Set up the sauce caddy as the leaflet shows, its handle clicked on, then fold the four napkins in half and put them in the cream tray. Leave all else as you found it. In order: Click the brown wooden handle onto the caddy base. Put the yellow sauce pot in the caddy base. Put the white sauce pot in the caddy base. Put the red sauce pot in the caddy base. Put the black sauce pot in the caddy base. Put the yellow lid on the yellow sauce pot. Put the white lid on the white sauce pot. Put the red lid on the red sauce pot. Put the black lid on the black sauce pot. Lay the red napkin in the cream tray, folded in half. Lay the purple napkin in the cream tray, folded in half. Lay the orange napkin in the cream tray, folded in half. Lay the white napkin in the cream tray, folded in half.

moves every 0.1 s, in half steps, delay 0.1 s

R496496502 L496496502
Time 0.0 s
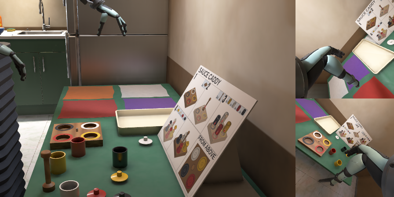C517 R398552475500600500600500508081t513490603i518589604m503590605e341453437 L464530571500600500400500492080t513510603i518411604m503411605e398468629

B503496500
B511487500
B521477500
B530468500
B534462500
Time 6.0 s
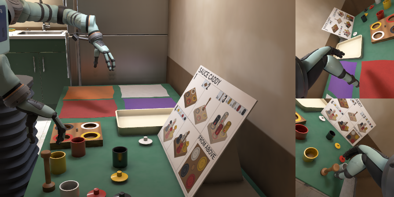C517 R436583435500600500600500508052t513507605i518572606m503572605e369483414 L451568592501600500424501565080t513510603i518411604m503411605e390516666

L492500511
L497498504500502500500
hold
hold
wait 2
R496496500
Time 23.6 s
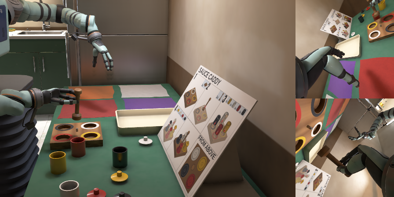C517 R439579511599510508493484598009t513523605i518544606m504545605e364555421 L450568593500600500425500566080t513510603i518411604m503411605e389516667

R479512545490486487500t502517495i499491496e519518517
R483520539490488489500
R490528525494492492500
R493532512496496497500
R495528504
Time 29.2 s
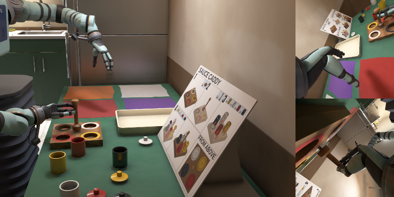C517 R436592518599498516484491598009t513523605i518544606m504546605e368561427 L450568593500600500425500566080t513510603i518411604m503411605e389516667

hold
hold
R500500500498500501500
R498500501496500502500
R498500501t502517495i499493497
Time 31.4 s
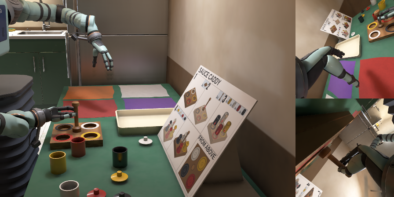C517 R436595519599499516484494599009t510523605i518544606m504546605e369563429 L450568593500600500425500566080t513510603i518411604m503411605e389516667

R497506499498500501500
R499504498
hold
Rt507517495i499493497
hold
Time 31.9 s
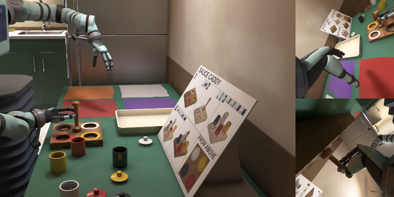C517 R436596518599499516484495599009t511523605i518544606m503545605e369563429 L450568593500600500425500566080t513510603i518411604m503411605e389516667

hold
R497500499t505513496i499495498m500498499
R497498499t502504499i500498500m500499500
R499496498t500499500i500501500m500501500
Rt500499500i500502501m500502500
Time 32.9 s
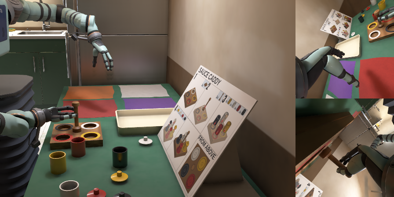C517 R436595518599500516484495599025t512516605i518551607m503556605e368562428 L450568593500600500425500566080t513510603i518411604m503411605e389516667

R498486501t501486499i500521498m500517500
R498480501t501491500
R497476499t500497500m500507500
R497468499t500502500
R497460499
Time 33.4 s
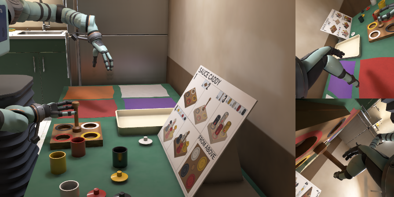C517 R436589518599500516484495599051t512506604i518570605m503570605e367561427 L450568593500600500425500566080t513510603i518411604m503411605e389516667

R499454498
R500452500
R498452501
R498458501
R498474501
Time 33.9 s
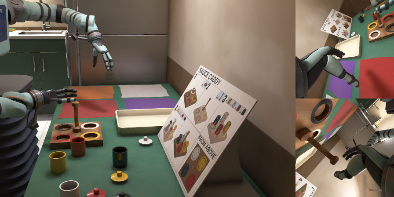C517 R436578518599500516484495599050t512508604i518571605m503570605e365558424 L450568593500600500425500566080t513510603i518411604m503411605e389516667

hold
hold
hold
hold
R497496499502500504500t500504500i500497500m500498500
R499494498502500508500t500506500i500495500m500495500
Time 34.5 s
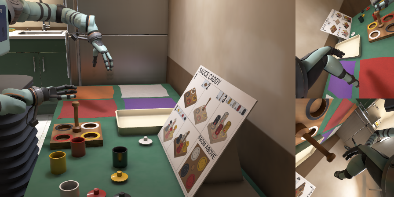C517 R436576518599502516484494599048t512509604i518569605m503570605e365558424 L450568593500600500425500566080t513510603i518411604m503411605e389516667

R501494497501498515500
R502494499501496520500t500505500i500495500m500495500
R504492498500496524500t500504500i500495500m500496500
R505490497500496529500t500504500i500495500m500496500
R505490496501494530500t500503500i500495500m500496500
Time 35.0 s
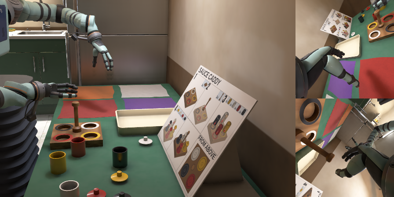C517 R437576518596521519483490598035t513516604i518562605m503563605e373551420 L450568593500600500425500566080t513510603i518411604m503411605e389516667

R503490496501494530500t500503500i500495500m500496500
R503490496501496530500t500503500i500495500m500496500
R505492497501496530500t500503500i500494500m500496500
R505492497503496530500t500504500i500494500m500496500
R504490498503498530500i500494500m500496500
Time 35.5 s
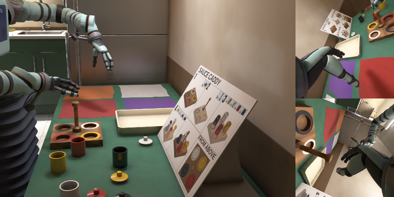C517 R438575517585547524482483597024t513520604i518554606m503557605e385537417 L450568593500600500425500566080t513510603i518411604m503411605e389516667

R504492498501500530500t500504500i500494499m500496500
R504494498502502528500t500504500i500494499m500496500
R502494499502506528500t500504500i500495500m500496500
R500494500502508528500t500504500m500496500
R498494501501510526500t500504500i500496500m500496500
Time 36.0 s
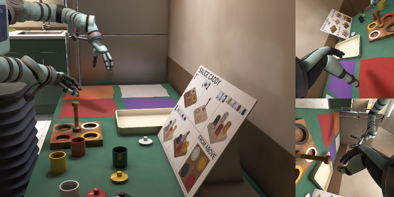C517 R439575517568570522493476597011t513525604i518547605m503551605e392527417 L450568593500600500425500566080t513510603i518411604m503411605e389516667

R498496501501514526500t500504500i500495500m500496500
R498496501500516524500t500504500m500496500
R496496500500518524500t500504500m500496500
R496496500502518523500t500504500m500495500
R496498502502518523500t500504500m500495500e520488510
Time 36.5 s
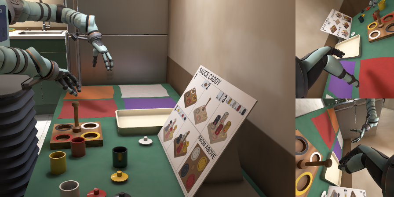C517 R438575517553584513515476596000t513531604i518542605m503545605e397523419 L450568593500600500425500566080t513510603i518411604m503411605e389516667

R498498501500518524500t500504500
R498498501500518524500t500505500
R498496501501518526500t500504500m501500500
R498496501501518526500t501509496i499493497m500497498
R498498501500518524500t503522489i498484492m501492496
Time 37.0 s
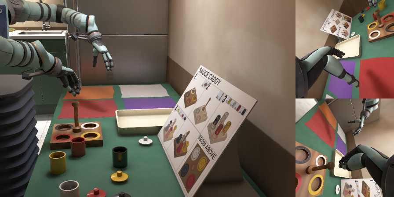C517 R437575517534594507535480592000t513535605i518543606m504542605e402520422 L450568593500600500425500566080t513510603i518411604m503411605e389516667

R497498499502518523500t502516493i498488495m500494497
R497500499502516523500t501506498i499495498m500498500
R498502501502516523500t501501500i501498500m499500501
R500506500502514523500t501501499
R500508500503508521500
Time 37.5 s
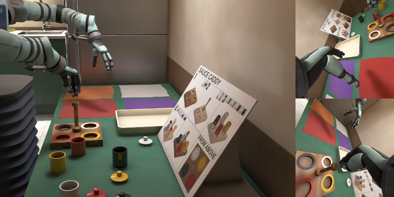C517 R437577517511599506553489584000t512535604i518542606m504541605e406519424 L450568593500600500425500566080t513510603i518411604m503411605e389516667

R499508498502506514500m500500499
R499506498502504510500
Rm500500499
R498498501
hold
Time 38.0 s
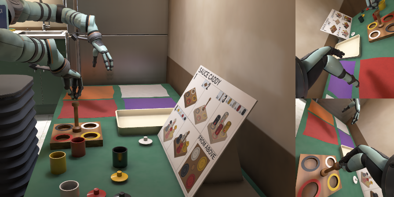C517 R437579517505600507556491583000t512535603i518542605m503541604e406518424 L450568593500600500425500566080t513510603i518411604m503411605e389516667

hold
R498500501
R501504502
R501506502
R500506500
R500506500
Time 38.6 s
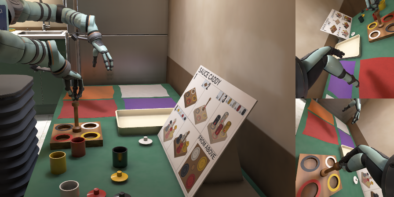C517 R437580517505600507556491583000t512535603i518542605m503541604e407520425 L450568593500600500425500566080t513510603i518411604m503411605e389516667

R498504501
R497504499
R497504499
R497504499t501508497i499494497m500497499
R499506498t503521490i498484492m501493496
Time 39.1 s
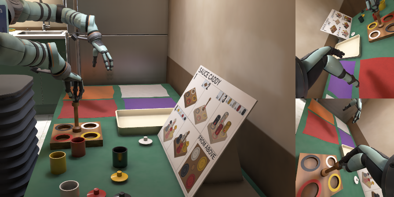C517 R437581517505600507556491583000t512536603i518542605m503540604e406521425 L450568593500600500425500566080t513510603i518411604m503411605e389516667

R500508500t505532480i497476486m501488493
Rt506532479i497476485
R499510498t507531480i498477486
R499510498
R498512496
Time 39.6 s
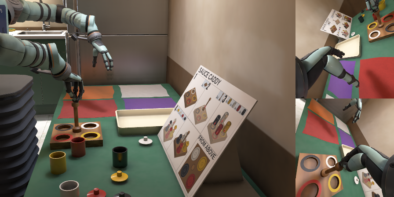C517 R437582518505600507556491583000t511540602i517537603m504539603e407521425 L450568593500600500425500566080t513510603i518411604m503411605e389516667

hold
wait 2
R498502496t506525484i498484490m501493495
R497494495t504506496i500501499m500506500
R498488496t502482503i502521503m499518502
R497484499t502471503i501524502m500522502
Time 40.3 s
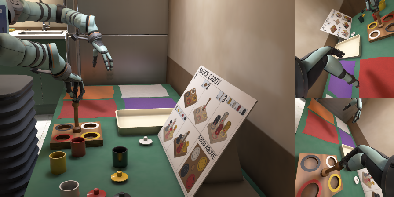C517 R437581517505600507556491583000t511540601i518543605m502545604e407520425 L451568593500600500425500566080t513510603i518411604m503411605e389516667

R496488502t502473504m501519502
R496492502t501484501i499514499m501512500
Rt500494500
hold
hold
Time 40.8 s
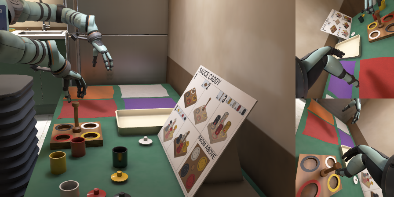C517 R437580517505600507556491583039t513514605i518565605m503565605e407520425 L450568593500600500425500566080t513510603i518411604m503411605e389516667

R498498501
R498500501
R498502501
R497504499
R497506499
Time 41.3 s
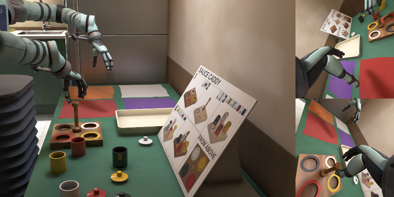C517 R437580518505600507556491583040t513513605i518566605m503565605e407520425 L450568593500600500425500566080t513510603i518411604m503411605e389516667

R497508499
R498510501
R498512501
R497510499
R497506499
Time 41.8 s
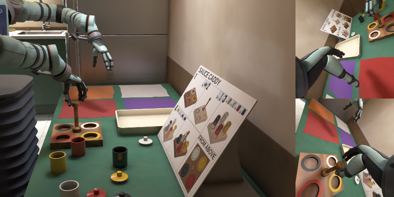C517 R437584517505600507556491583040t513513605i518566605m503565605e406523425 L450568593500600500425500566080t513510603i518411604m503411605e389516667

R498504501
hold
R497498499
R497498499
hold
Rt500504500i500498500m500497500
Rt500506500i500496500m500495500
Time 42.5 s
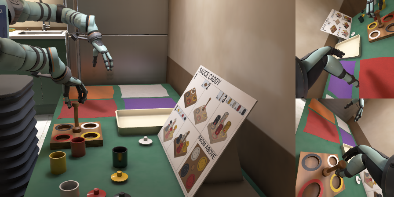C517 R437585517505600507556491583039t513514605i518566605m503565605e406524425 L450568593500600500425500566080t513510603i518411604m503411605e389516667

Ri500495500
Rt500505500m500495500
Rt500504500i500496500m500495500
Rt500504500i500496500m500495500
Rt500504500m500495500
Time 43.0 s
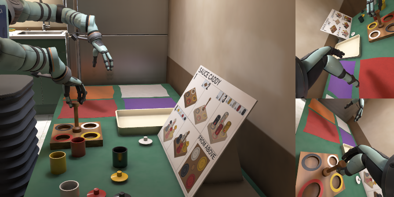C517 R437585517505600507556491583024t513521605i518558605m503557605e406524425 L450568593500600500425500566080t513510603i518411604m503411605e389516667

Rt500499500i500496500m500495500
Rm500495500
Ri500497500m501500500
Ri500497501m500501500
Ri500497501
Ri500496500
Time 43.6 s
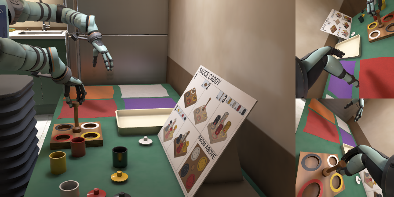C517 R437585518505600507556491583022t513519605i518554606m503555605e406524425 L450568593500600500425500566080t513510603i518411604m503411605e389516667

Ri500495500
Rt500506499i500496499m500498500
Rt501508498i500495498m500497499
hold
Rt500508498i500494498m500497499
Rt500509498i499493498
Rt500510498i499492498m500497499
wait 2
R499496498m501497499
R499494498
R497492499
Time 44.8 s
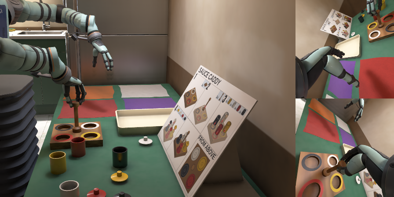C517 R437585517505600507556491583019t513522604i518553606m503553605e406523425 L450568593500600500425500566080t513510603i518411604m503411605e389516667

R497490499t500511498i500491497m500496499
Rt501513497i500490497
R498492501t501514496i499490496m500495498
hold
Ri499491497
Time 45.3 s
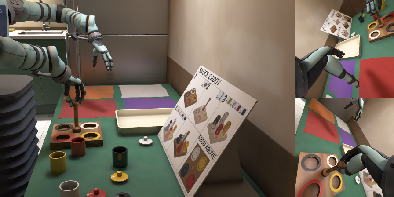C517 R437584518505600507556491583017t513522604i518551605m503552605e407523425 L450568593500600500425500566080t513510603i518411604m503411605e389516667

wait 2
R497496499t500507499i499495499m500498499
R497498499t500499500i499500500m500499500
R497500499i500501500m500501500
R499498498t500498500i500501499m500502500
R499490498t500498500i500502500m500502500
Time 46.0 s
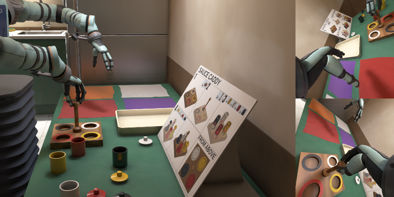C517 R437584518505600507556491583021t513521604i518553605m503554605e406523425 L450568593500600500425500566080t513510603i518411604m503411605e389516667

R497480499t500497500i500502500m500503500
R497470495500502500500t500492500i500511500m500509500
R497464488498504501500t500487500i500515500m500514500
R497474470498510501500t500483500i500519500m500518500
R497488453499518503500i500515500m500515500
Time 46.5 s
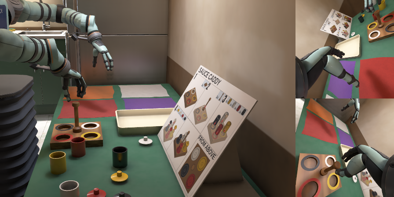C517 R437577513504600506561493579052t513506605i518571606m503571606e404517423 L450568593500600500425500566080t513510603i518411604m503411605e389516667

R498500435499524503500t500493500
R498508426499528503500
R499512423498528501500
R499512423496528502500
R497512424497528504500
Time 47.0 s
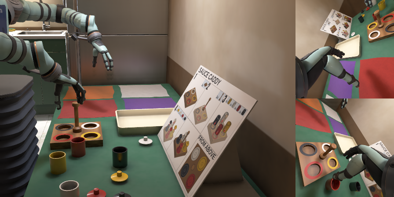C517 R437580492503600504580495560062t513502605i518577606m503577606e390510414 L450568593500600500425500566080t513510603i518411604m503411605e389516667

R497512424497528504500
R499512423496528502500
R499512423498528501500
R497512424499528503500
R498514426497528504500
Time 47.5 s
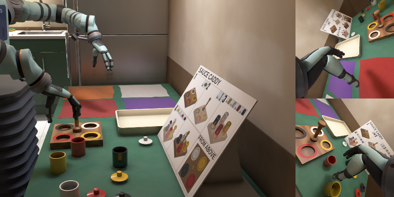C517 R436584472502600502592498539062t513502605i518577606m503577606e378502410 L450568593500600500425500566080t513510603i518411604m503411605e389516667

R499522436496524502500
R497532448496520502500
R498544463498514501500
R498550477498510501500
R497550488e513536500
